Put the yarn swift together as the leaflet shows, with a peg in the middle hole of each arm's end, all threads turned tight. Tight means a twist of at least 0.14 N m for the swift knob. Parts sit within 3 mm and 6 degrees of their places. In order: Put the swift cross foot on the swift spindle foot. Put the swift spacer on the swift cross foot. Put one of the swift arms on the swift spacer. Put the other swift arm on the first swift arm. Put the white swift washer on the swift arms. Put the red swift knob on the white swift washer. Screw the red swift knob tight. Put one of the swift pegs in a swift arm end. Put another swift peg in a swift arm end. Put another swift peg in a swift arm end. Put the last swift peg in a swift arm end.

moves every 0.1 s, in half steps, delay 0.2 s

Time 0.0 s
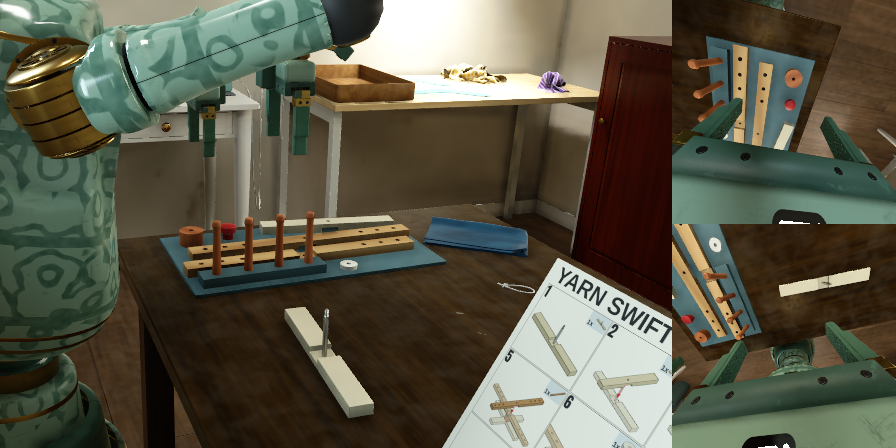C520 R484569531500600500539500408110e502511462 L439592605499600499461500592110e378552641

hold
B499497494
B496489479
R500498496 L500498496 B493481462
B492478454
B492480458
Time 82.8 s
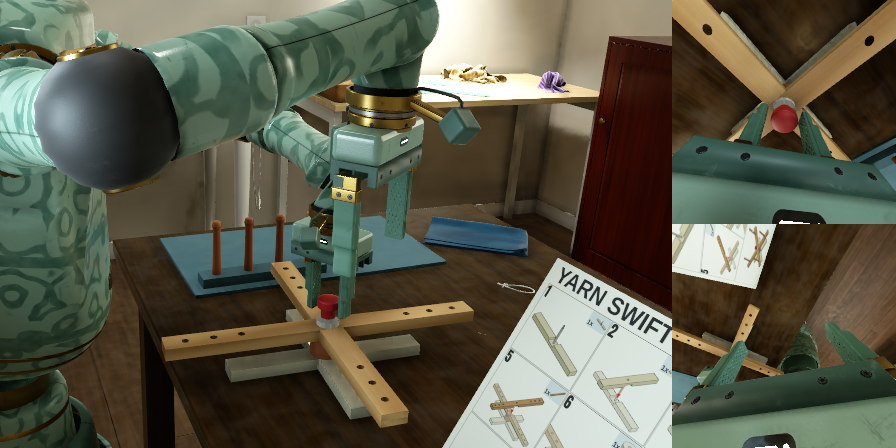C520 R512568423500600500455500411110e464526371 L503624501500600500416500555044e466564563

L500500500500550500479
L500500500502598501500
L500500500502616501500
L500500500500620500500
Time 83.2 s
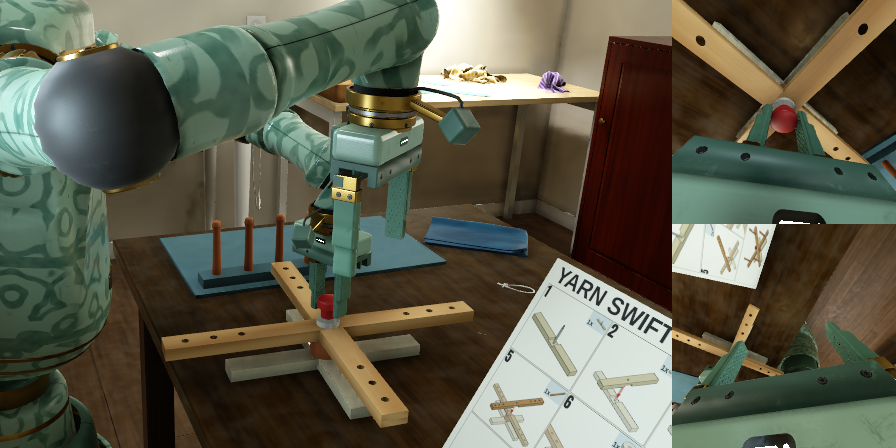C520 R511568423500600500455500411110e464526371 L503624501500600500440500580032e466565563

L498500499502618501500
L500500500502618501500e493520494
L500500500502618501500
L498500499502620501500
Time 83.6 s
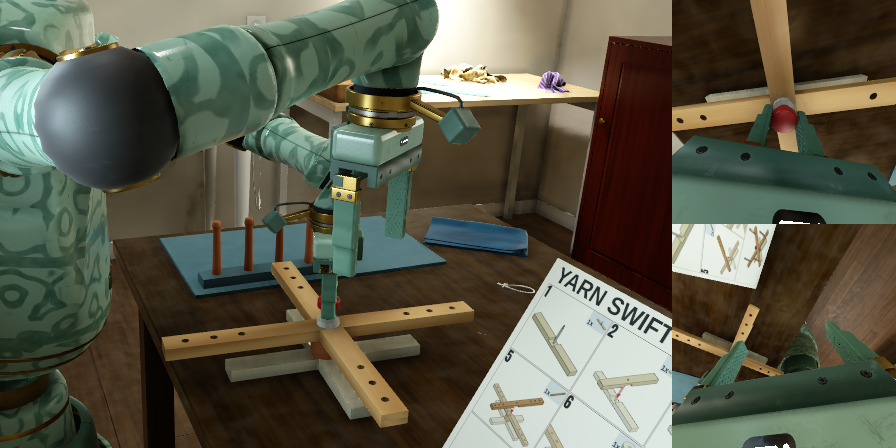C520 R512568423500600500455500411110e464526371 L503624501500600500523500597032e464569562

L498500499502620501500
L498500499502618501500
L498500499502618501500e492520492
L498500499500618500500
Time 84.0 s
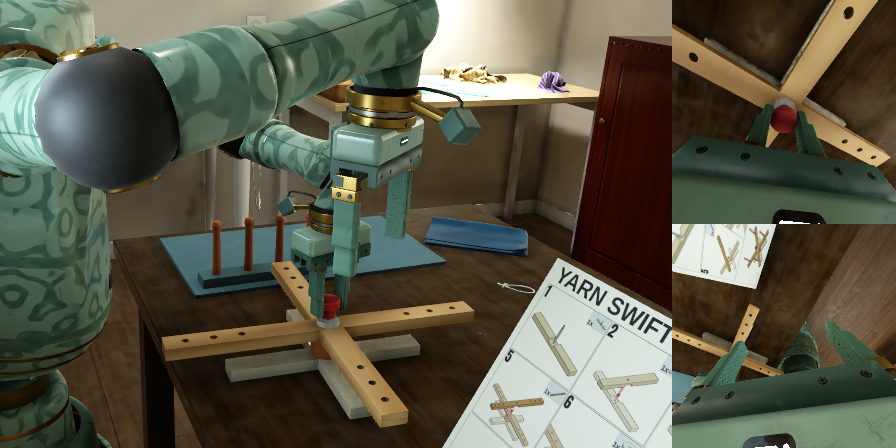C520 R512568423500600500455500411110e464526371 L503624501500600500584500554032e464571561

L498500499500618500500
L498500499500618500500
L498500499502620501500
L498500499502618501500
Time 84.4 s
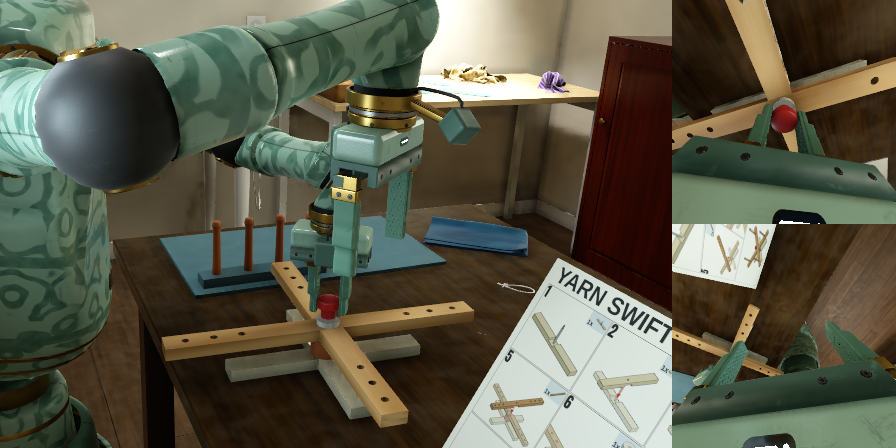C520 R512568423500600500455500411110e464526371 L503624501500600500595500470032e462575560

L498500499500618500500
L498500499501618502500e492516492
L498500499501618502500
L498500499502618501500
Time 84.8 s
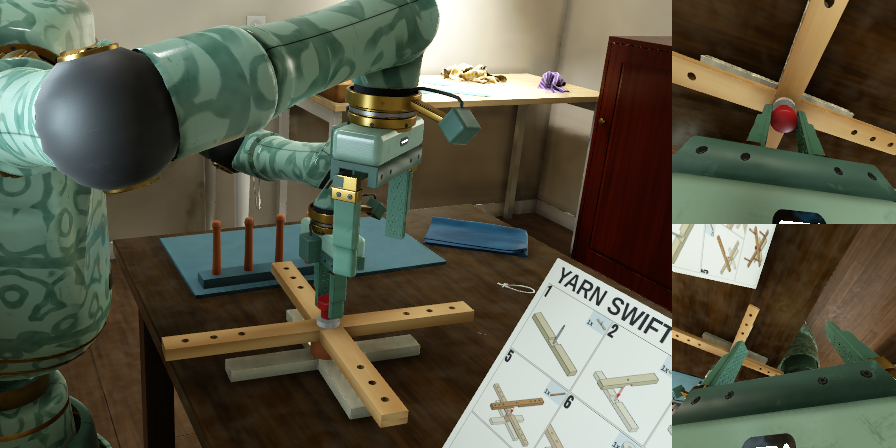C520 R512568423500600500455500411110e464526371 L503624501500600500527500404032e461578559

L498500501502618501500
L498500501502610501500
L498500501500570500500
L498500501500526500500
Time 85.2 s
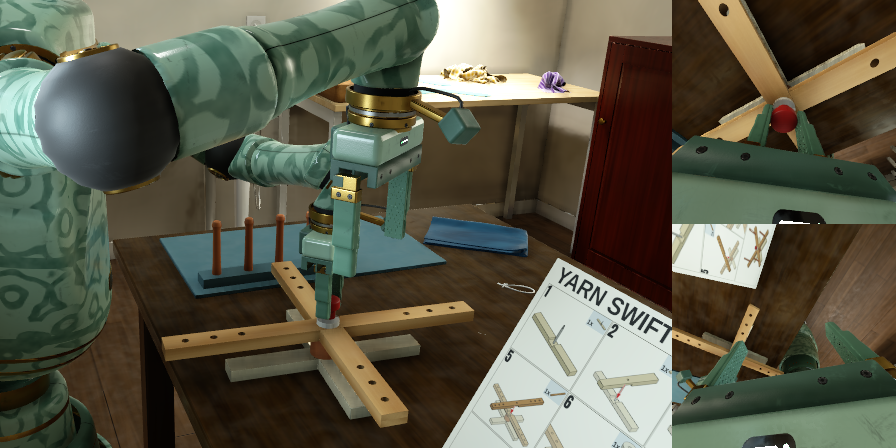C520 R512568423500600500455500411110e464526371 L503624501500600500445500416032e460580557

hold
hold
L498500501500452500512
L498500501500402500500e502494501
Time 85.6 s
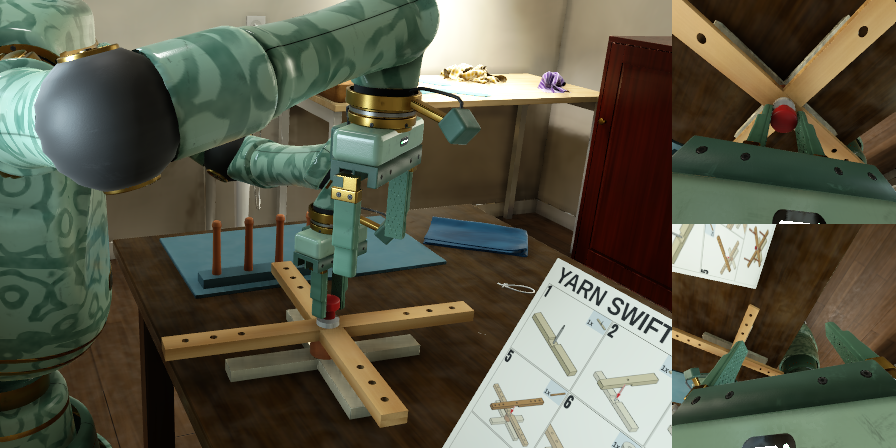C520 R512568423500600500455500411110e464526371 L503624501500600500436500423032e460580557

L500498500500382500500
L500498500500382500500
L500500500501380498500
L500500500501380498500
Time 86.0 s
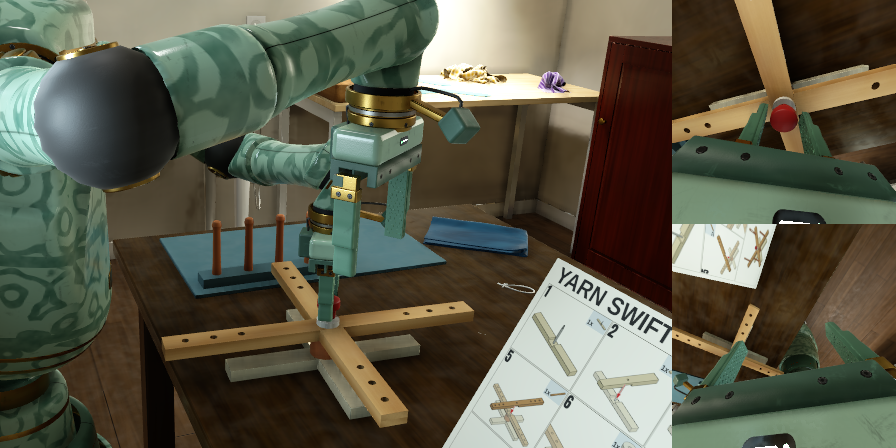C520 R511568423500600500455500411110e464526371 L503624501500600500509500400044e460578558

L500498500498382499500e505492505
L498498499498382499500
L498498499498382499500
L499498502500382500500
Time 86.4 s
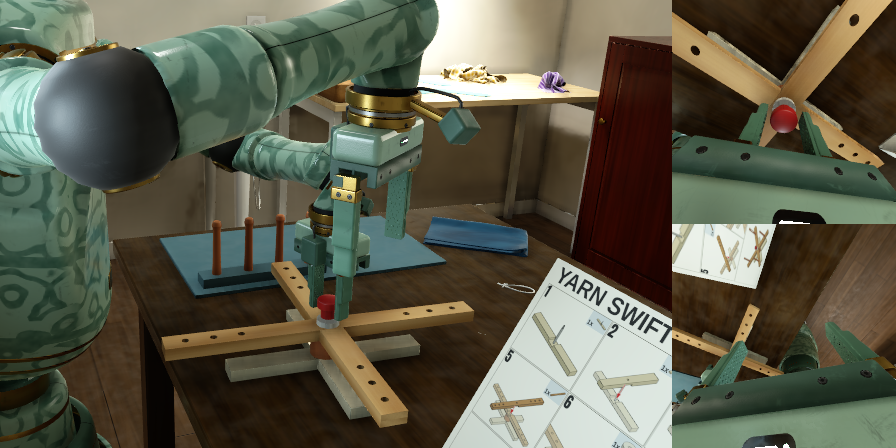C520 R511568423500600500455500411110e464526371 L503624501500600500582500443044e462576559

L499498502500382500500
L500498500498382499500e503490503
L498498499498382499500
L498500499498382499500
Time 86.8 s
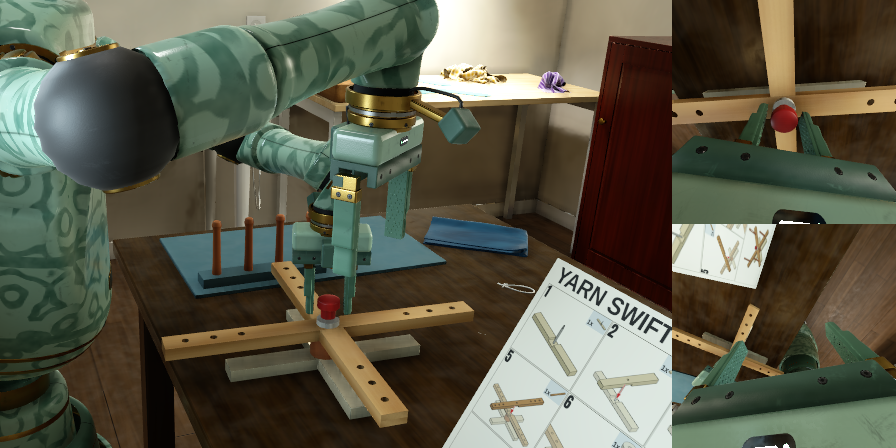C520 R512568423500600500455500411110e464526371 L503624501500600500596500527044e463573561

L500498500500382500500
L500498500500382500500
L498498499498382499500
L498498499498382499500e505490505
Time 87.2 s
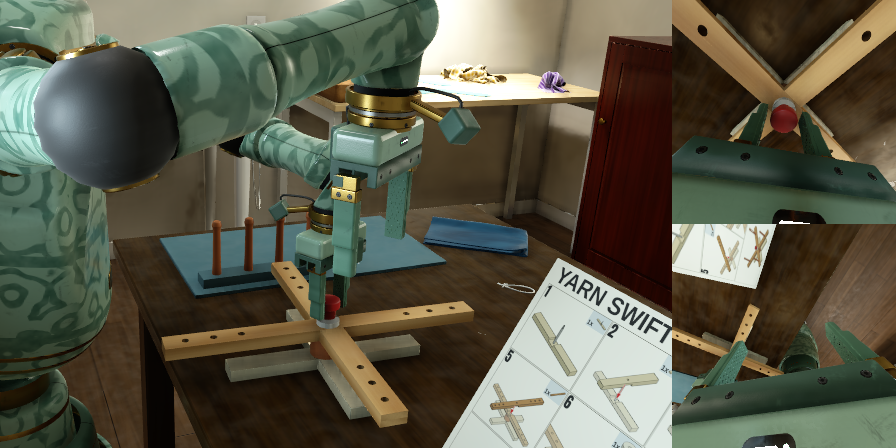C520 R512568423500600500455500411110e464526371 L503624501500600501541499591044e464570561

L500498500498382499500
L500498500500382500500
L498498499498382499500
L498498499498390499500
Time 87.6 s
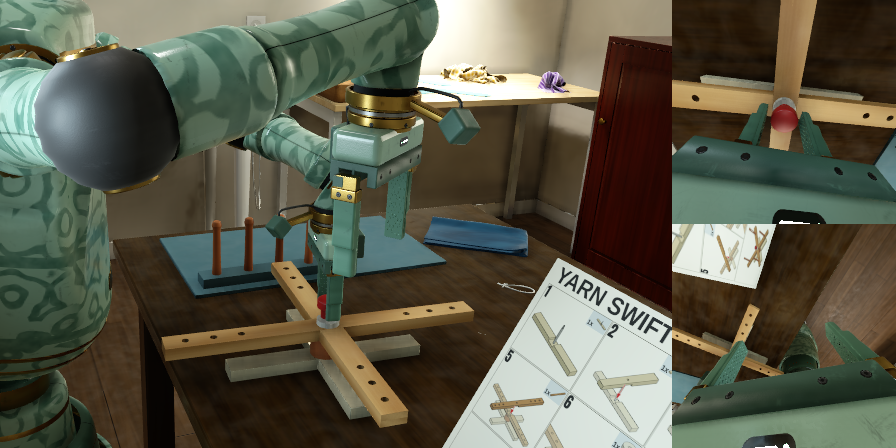C520 R512568423500600500455500411110e464526371 L503624501500600501456499590044e466566562

L499500502500430500500
hold
hold
L498498499
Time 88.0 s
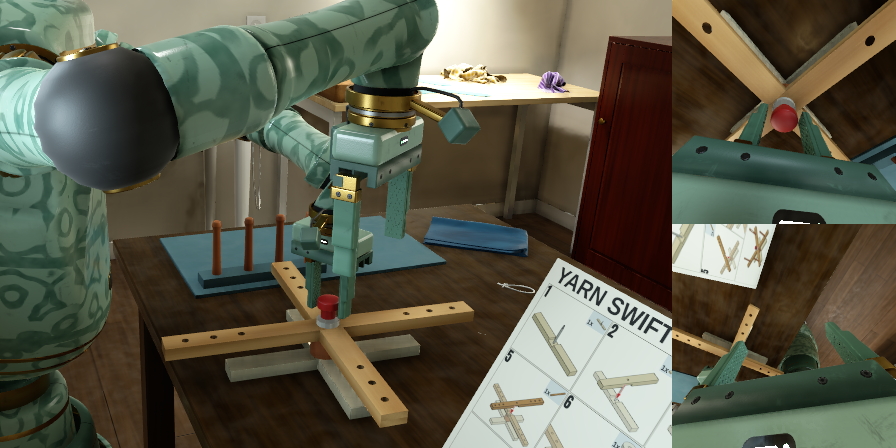C520 R512568423500600500455500411110e464526371 L503624501500600501416500555044e466564563

hold
hold
L498500499500548500479
L498500499500596500500
L500500500500616500500e492524498
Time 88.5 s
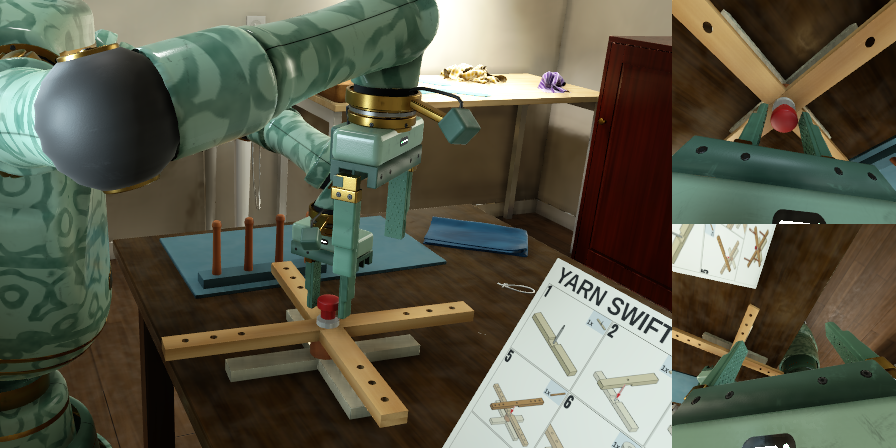C520 R512568423500600500455500411110e464526371 L503624501500600500425500566043e466564563

L500498500500618500500
L500498500502618501500
L500498500502618501500
L500500500500618500500
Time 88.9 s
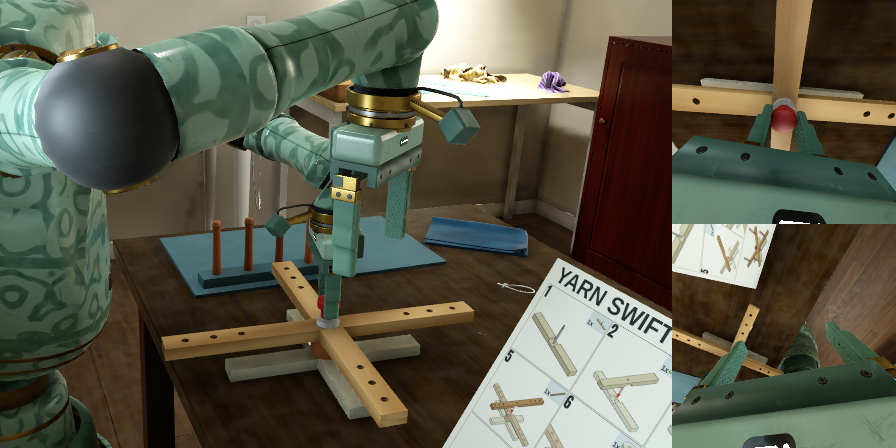C520 R512568423500600500455500411110e464526371 L503624501500600500501500600032e465568562

L500500500502620501500
L500500500502620501500e492520492
L498500499500618500500
L498500499500618500500
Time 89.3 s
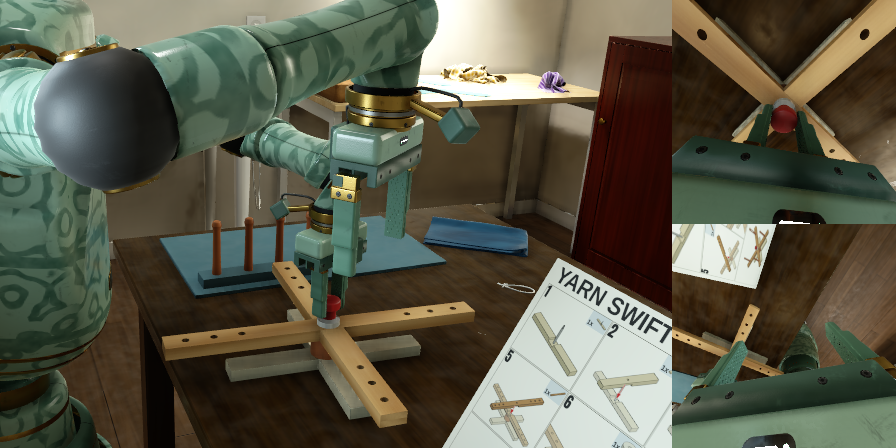C520 R512568423500600500455500411110e464526371 L503624501499600500578500563032e464572561

L499500498500618500500
L499500498500618500500
L498500499500618500500
L496500499502618501500e492516492
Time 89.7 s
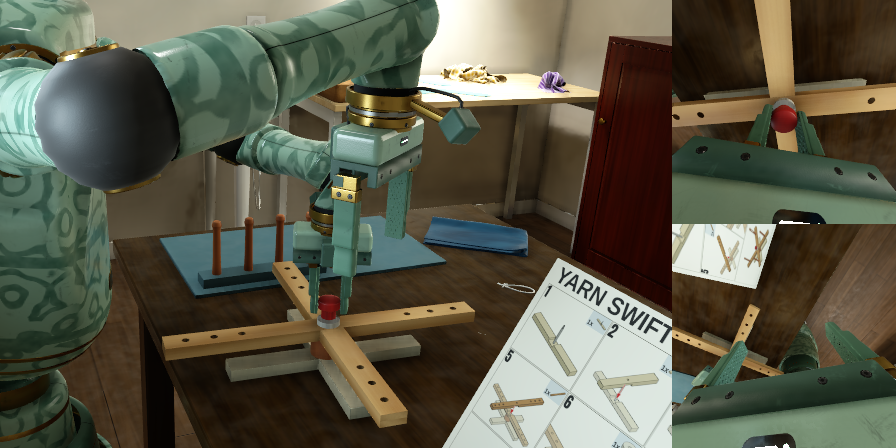C520 R512568423500600500455500411110e464526371 L503624501500600500598500481032e462575560

L496500499502618501500
L496500499500618500500
L498500499500618500500
L498500499502620501500
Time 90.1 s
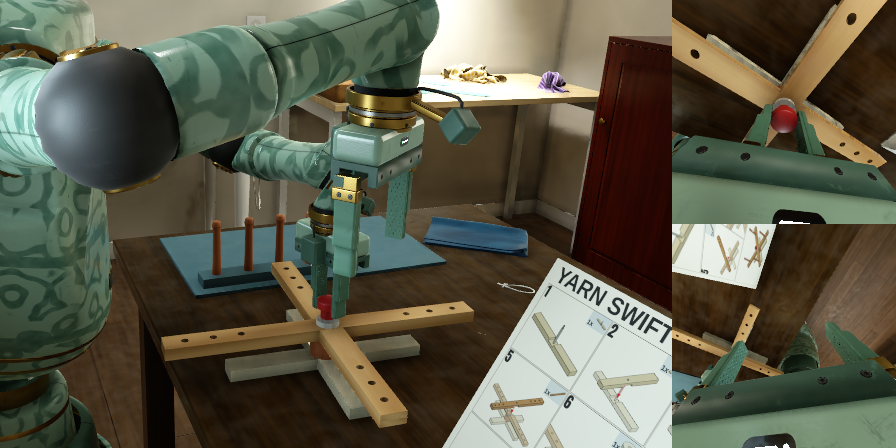C520 R512568423500600500455500411110e464526371 L503624501501600500548500412032e461578559

L498500499501620502500e492514490
L498500501502618501500
L498500501502610501500
L498500501502570501500
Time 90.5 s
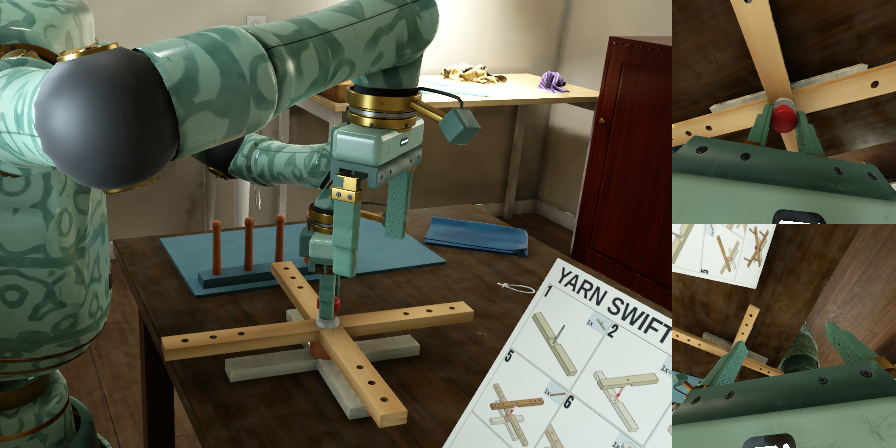C520 R512568423500600500455500411110e464526371 L503624501500600500463500407032e459580557

hold
hold
hold
L499500502500452500512
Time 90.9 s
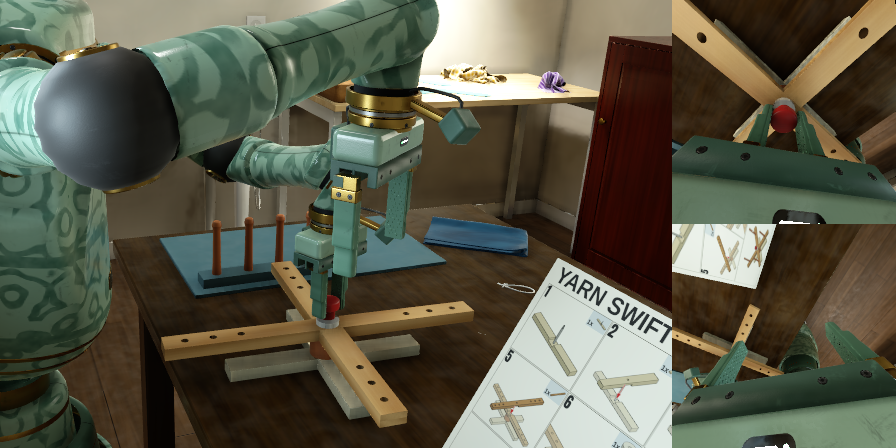C520 R512568423500600500455500411110e464526371 L503624501500600500437500423032e459581557

L499500502500404500500
L498500501501384498500
L500498500501382498500e503492503
L500498500500382500500
